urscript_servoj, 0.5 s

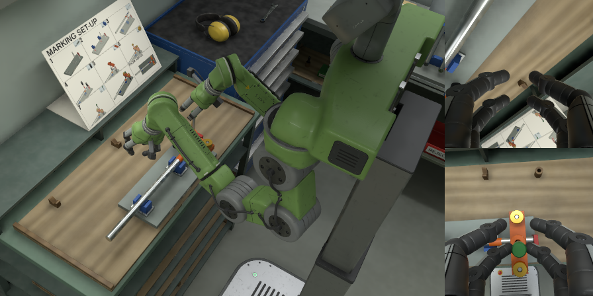R joints -24 -25 63 93 119 132 -119, 490 -76 234, 47 -2 -88, -3 -100 0, 28, tips 18 -22 146, 18 22 146, -18 15 148, -18 -16 148. L joints -10 -18 64 74 139 118 13, 553 114 186, 40 -6 -92, 69 68 25, 23, tips 18 19 147, 18 -20 146, -18 -20 146, -18 19 146. Torso joints 821. Base. Camera -74 878 1315, 28 -60 -75, -86 -51 10
servoj([-0.4117, -0.4381, 1.0950, 1.6291, 2.0835, 2.3051, -2.0712]) # right
rq_move(199) # right
set_thumb([0.018, -0.022, 0.146]) # right
set_index([0.018, 0.022, 0.146]) # right
set_middle([-0.018, 0.015, 0.148]) # right
set_ring([-0.018, -0.016, 0.148]) # right
servoj([-0.1829, -0.3163, 1.1179, 1.2908, 2.4319, 2.0638, 0.2203]) # left
rq_move(209) # left
set_thumb([0.018, 0.019, 0.147]) # left
set_index([0.018, -0.020, 0.146]) # left
set_middle([-0.018, -0.020, 0.146]) # left
set_ring([-0.018, 0.019, 0.146]) # left
set_torso([0.821])
set_base([0.000, 0.000, 0.0000])

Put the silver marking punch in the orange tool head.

servoj([-0.4192, -0.4289, 0.9905, 1.6560, 2.1522, 2.1985, -1.9820]) # right
set_thumb([0.019, -0.022, 0.147]) # right
set_middle([-0.018, 0.000, 0.142]) # right
set_ring([-0.018, 0.001, 0.141]) # right
servoj([-0.1831, -0.3172, 1.1184, 1.2916, 2.4316, 2.0640, 0.2202]) # left
set_thumb([0.018, 0.020, 0.147]) # left
set_index([0.018, -0.019, 0.146]) # left
set_middle([-0.018, -0.019, 0.146]) # left
set_ring([-0.018, 0.020, 0.146]) # left
set_base([0.000, 0.000, 0.0001])
